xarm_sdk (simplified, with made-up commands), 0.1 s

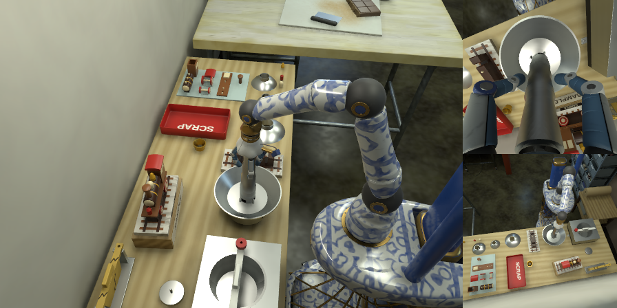R 462 -123 251, 0 0 -100, 73 68 0, 55, tips 0 -36 146, 31 18 146, -31 18 146. Base. Camera 391 683 1212, 11 -66 -74, -99 -15 -1
arm.set_servo_cartesian([462.1, -122.6, 251.4, -180.0, 0.1, 132.7])
arm.set_gripper_position(330)
arm.move_thumb(0.0, -35.5, 146.3)
arm.move_index(30.8, 18.1, 146.1)
arm.move_middle(-30.5, 18.3, 146.1)
base.move(0.0, 0.0, 0.0)

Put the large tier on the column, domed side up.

arm.set_servo_cartesian([462.2, -122.6, 259.2, -180.0, 0.1, 132.7])
arm.set_gripper_position(378)
arm.move_thumb(0.0, -41.5, 146.3)
arm.move_index(35.8, 21.1, 146.1)
arm.move_middle(-36.5, 21.3, 146.1)
base.move(0.0, -0.1, 0.0)
